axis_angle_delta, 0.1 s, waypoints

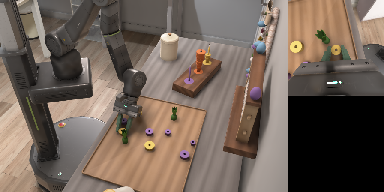R 283 -426 23, -34 -46 -82, -81 59 0, 32. Base. Camera 229 -1293 934, 13 76 -64, 98 -18 -1

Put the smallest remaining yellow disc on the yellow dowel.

position: 0.3 0.3 3.9; rotation: 0.08 -0.98 0.20 0.1; gripper: 0.0
base: 0.0 0.0 0.0
